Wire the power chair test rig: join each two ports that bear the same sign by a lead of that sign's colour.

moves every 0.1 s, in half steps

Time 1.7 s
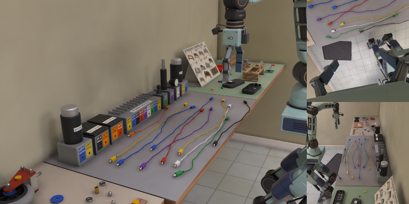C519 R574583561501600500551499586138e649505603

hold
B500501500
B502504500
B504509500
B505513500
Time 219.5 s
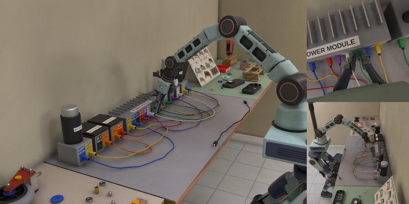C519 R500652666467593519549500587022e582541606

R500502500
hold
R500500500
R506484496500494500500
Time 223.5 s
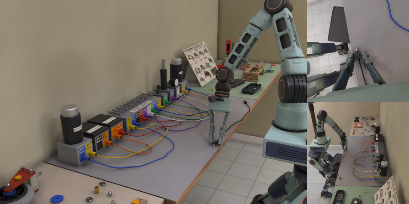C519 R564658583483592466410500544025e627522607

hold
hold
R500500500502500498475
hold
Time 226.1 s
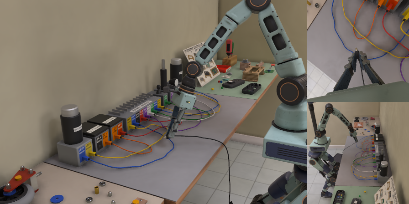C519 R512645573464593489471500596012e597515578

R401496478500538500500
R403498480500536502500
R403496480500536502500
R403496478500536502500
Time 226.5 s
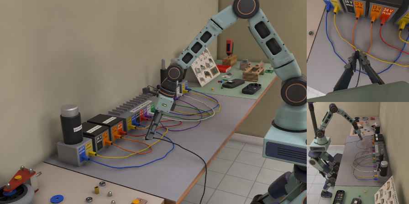C519 R491644569463593499498501600012e582519566

R399498476502538502500
R399500478502538502500
R399500480500536502500
R405504484500536502500
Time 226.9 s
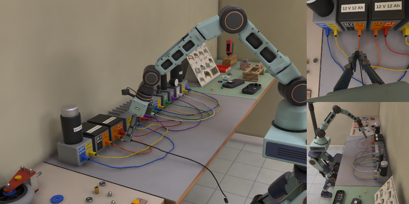C519 R469644564465593510526500597012e567530551

R410518489500534502500
R418532495500530502500
R440538504500522502500
R464534507500514502500
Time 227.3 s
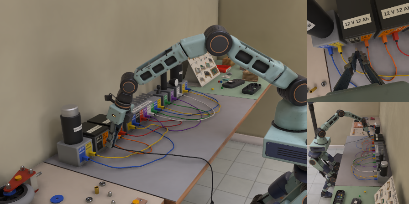C519 R452650563468593518547499589012e554547544

R484520509
hold
hold
hold
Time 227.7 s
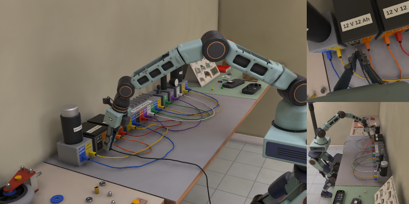C519 R450652564468593518549500587012e552550544

hold
hold
hold
hold
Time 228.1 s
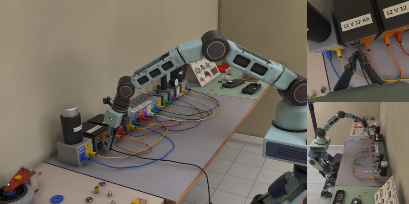C519 R450652564468593518549500587012e552550544

hold
hold
hold
hold
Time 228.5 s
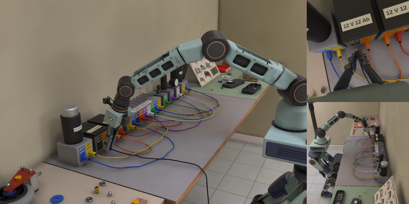C519 R450652564468593518549500587012e552550544

hold
hold
R494500504500500502500
R486500511
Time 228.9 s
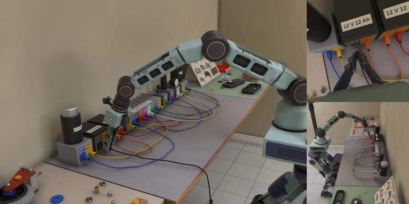C519 R450652564467593518549500587012e552550544

R484500511
R486500509
R488500506
R490500506
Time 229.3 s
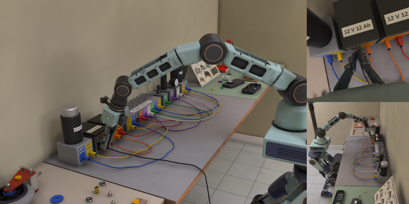C519 R447652566468593518549500587012e550553546

R490498504
R492496502
R494496502502500504500
R494500502
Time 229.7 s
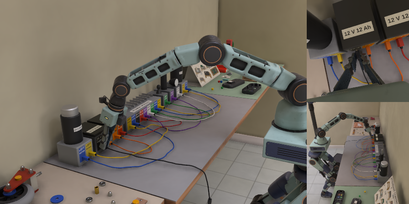C519 R446652567467593519549500587012e550554546

hold
R494498502
hold
hold
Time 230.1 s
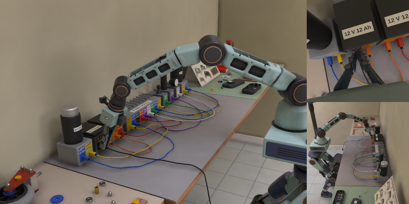C519 R446652567467592519549500587012e550554546

hold
hold
hold
hold
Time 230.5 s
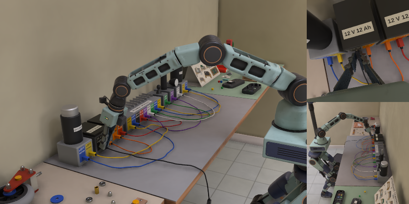C519 R446652567467592519549500587012e550554546

R490500504
R484500507
R484500509
R484500509500500504500
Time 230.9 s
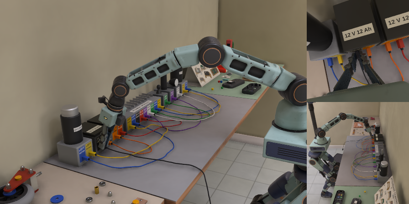C519 R445652568468593519549500587012e549556547

hold
hold
hold
hold
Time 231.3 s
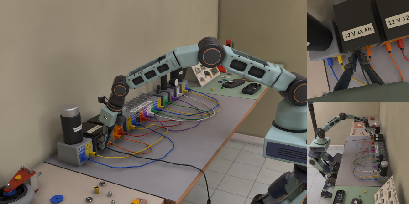C519 R445652568468593518549500587012e549556547

hold
R492500502502500504500
R500500498500500502500
R502500498
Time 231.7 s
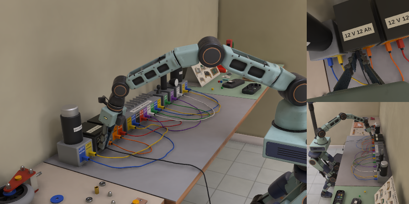C519 R445652568467593519549500587012e549555547

hold
hold
hold
hold
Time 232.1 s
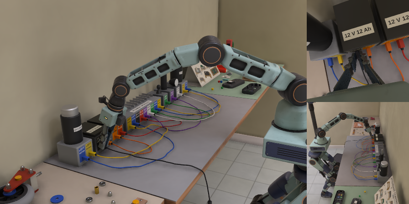C519 R445652568467592519549500587012e550555547

hold
hold
hold
hold
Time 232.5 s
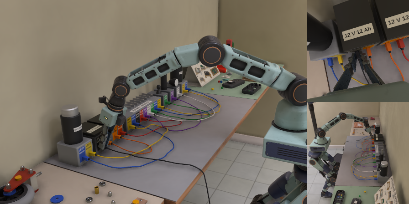C519 R445652568467592519549500587012e550555547

hold
hold
hold
hold
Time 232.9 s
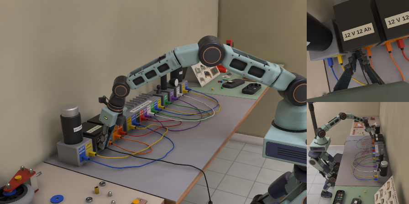C519 R445652568467592519549500587012e550555547

hold
hold
hold
hold
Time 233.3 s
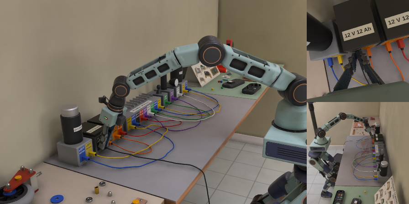C519 R445652568467592519549500587012e550555547

hold
hold
hold
hold
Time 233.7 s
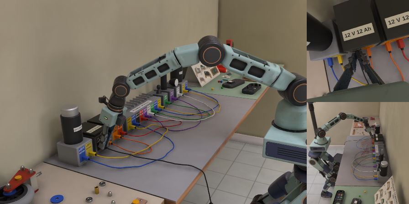C519 R445652568467592519549500587012e550555547

hold
hold
hold
hold
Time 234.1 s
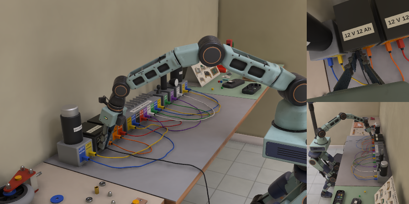C519 R445652568467592519549500587012e550555547

R500500498500498500513
R500500500
hold
R502494502500502500500
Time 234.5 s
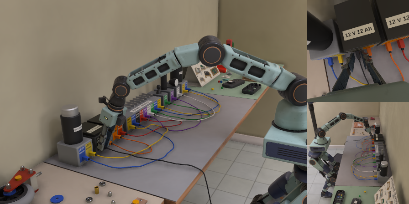C519 R445652567466592518549500587025e550555547

R512472498500510498500
R528450497500518498500
R556450506500528498500
R583462517500534500500
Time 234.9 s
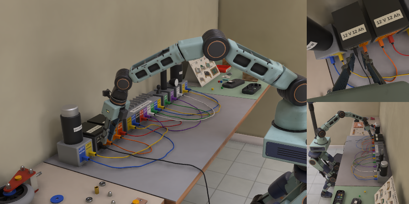C519 R451644568470593522559500580025e554547543

R599480526500536500500
R603494532500536498500
R603502536500536498500
R603502536500534498500
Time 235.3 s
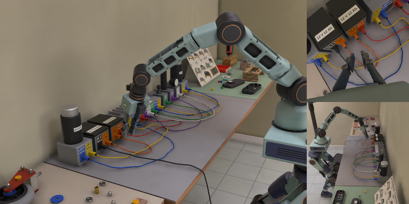C519 R473642574476593530579501562025e565533538

R605502536500534498500
R605502536500536498500
R605502536500536498500
R607504536500536498500
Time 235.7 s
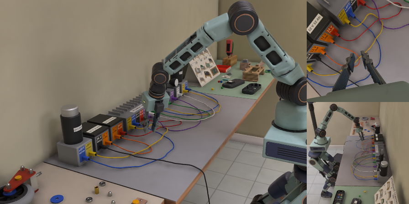C519 R496642582484593534592501539025e575525535

R607504536500536498500
R603502536500534498500
R603502536500534496500
R603502536500536498500
